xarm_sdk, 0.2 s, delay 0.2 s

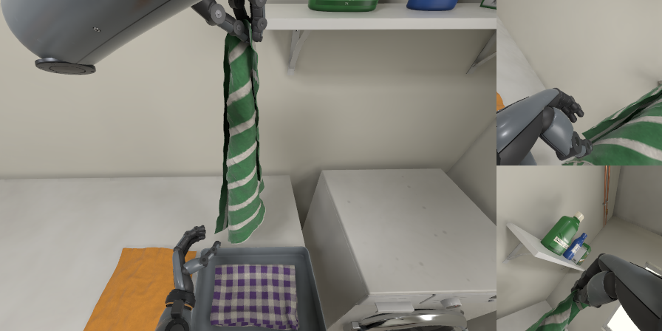R 502 59 1524, 37 -52 -77, 46 -62 64, 0, tips 14 43 124, 24 50 125, 6 52 126, -13 47 121. L 408 154 1054, 83 -56 -2, -56 -83 -1, 44, tips 17 -17 124, 26 -77 125, 6 -77 125, -15 -77 121. Base. Head 7 43. Camera 132 10 1596, 73 9 -68, 12 -99 0
right.set_servo_cartesian([502.0, 59.3, 1523.6, 140.5, 0.3, 36.2])
right.set_gripper_position(0)
right.move_thumb(13.9, 43.0, 123.9)
right.move_index(23.8, 50.3, 124.9)
right.move_middle(5.6, 52.4, 125.7)
right.move_ring(-12.6, 47.4, 120.8)
left.set_servo_cartesian([408.1, 153.9, 1054.1, -153.4, -88.8, -60.5])
left.set_gripper_position(387)
left.move_thumb(16.8, -16.7, 123.9)
left.move_index(26.3, -76.9, 124.9)
left.move_middle(5.6, -76.9, 124.7)
left.move_ring(-15.3, -77.3, 121.1)
base.move(0.0, 0.0, 0.0)
head.move(6.9, 43.0)

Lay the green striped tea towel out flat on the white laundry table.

right.set_servo_cartesian([501.8, 59.6, 1524.0, 140.5, 0.3, 36.1])
right.move_thumb(20.9, 74.2, 109.0)
right.move_index(21.9, 31.3, 116.5)
right.move_middle(5.6, 41.0, 120.3)
right.move_ring(-13.0, 47.4, 120.8)
left.set_servo_cartesian([419.4, 146.4, 1056.2, -153.9, -88.9, -60.2])
left.set_gripper_position(377)
left.move_thumb(16.7, -17.1, 123.9)
left.move_index(26.3, -76.7, 124.9)
left.move_middle(5.6, -76.8, 124.8)
left.move_ring(-15.4, -77.0, 121.1)
